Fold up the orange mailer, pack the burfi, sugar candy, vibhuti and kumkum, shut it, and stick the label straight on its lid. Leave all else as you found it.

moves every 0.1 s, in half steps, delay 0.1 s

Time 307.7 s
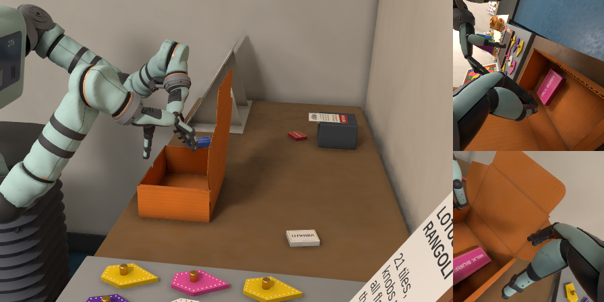C522 R473593488518596523597479512080t512491604i518585606m504587606e395611466 L478604534534594495515500599000t511462603i516457605m502460604e427595608

R498496502 Lm502504498
hold
hold
L501496546500492502500t504484493i501513495m501504498
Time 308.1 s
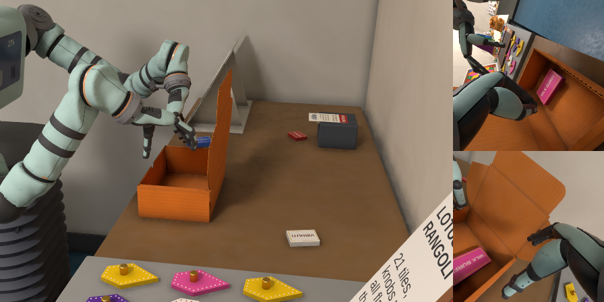C522 R473593488518596523597479513080t512491604i518585606m504587606e395611466 L478604534534594495515500599000t511462603i515456605m503460604e427595608

L505496590500484502500t502492497i501508497m500500499
L506496606498482504500t501507500i502497499m500491500
L506498608498482504500t501505501i503498500m500494501e483512569
L508498606500482504500t501509501i501493500m500491501e481510566
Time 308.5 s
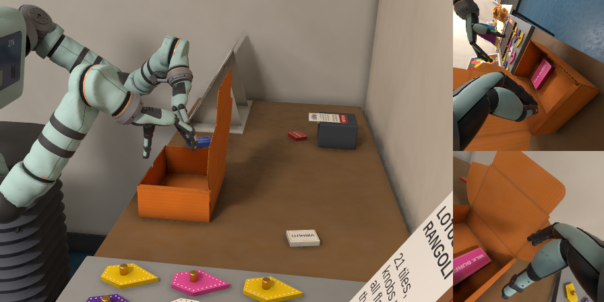C522 R473593488518596523597479513080t512491604i518585606m504587606e396611466 L479604552532595498504501600000t512465603i516455605m504456604e425597619

L508496604500480504500t501505501i501496501m500496501e481504564
L506496606500480504500t500509500i501492500m500492500e479500564
L506498606500482506500t500502500i501498500m500498500e477498562
L506500604500482506500t500506500i500494500m500494500e476496558
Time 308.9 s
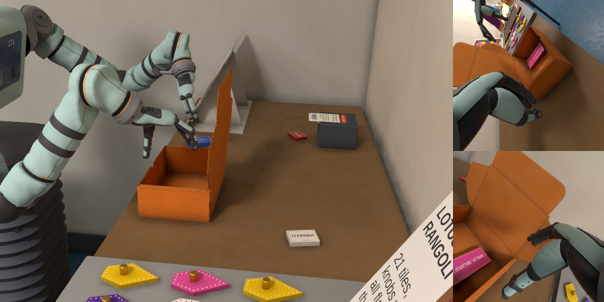C522 R473593488518596523597479513080t512491604i518585606m504587606e395610466 L481604575530596502489501599012t513473604i518448605m504448605e420599634

L508502604502482504500t500502500i500498500m500498500e474496554
L508514602502482504500t500507500i500493500m500493500e469502546
L505532592500482504500t500511500i500489500m500489500e464514535
L502564560t500516500i500484500m500485500
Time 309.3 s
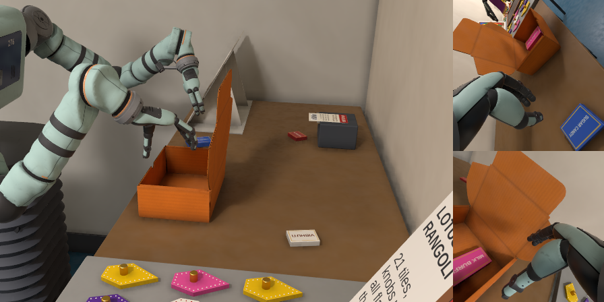C522 R473593488518596523597479513080t512491604i518585606m504587606e395610466 L483607598526596506476501597023t513478605i518443605m504442605e413599647

L500584524t500518500i500483500m500483500
L498556506t500519500i500482500m500482500
L498516500
hold
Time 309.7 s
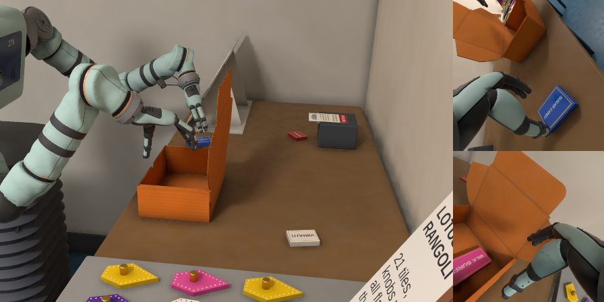C522 R473593488518596523597479513080t512491604i518585606m504587606e396611466 L483620604525597506473501596066t513500605i518421606m504421606e406605648

hold
hold
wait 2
L500496498
hold
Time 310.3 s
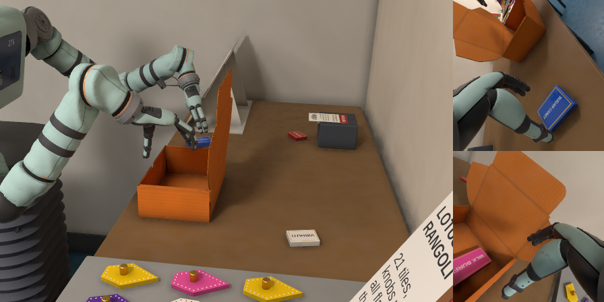C522 R473593488518596523597479513080t512491604i518585606m504587606e395611466 L483620604525597507473500596074t512504605i518417606m504417605e406605648

hold
hold
L498528498
L498556498
L498554500
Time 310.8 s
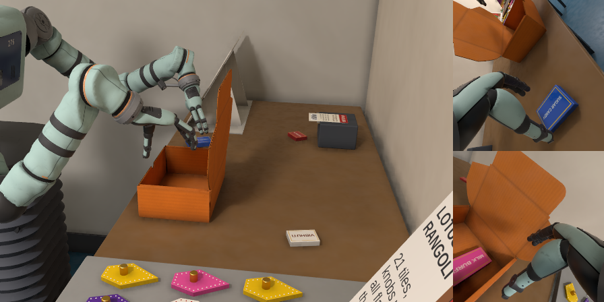C522 R473593488518596523597479513080t512491604i518585606m504587606e395610466 L483623603525597507473500596074t513504605i518417606m504417605e406606647

L496540500e487520483
L496518500
L498504500
hold
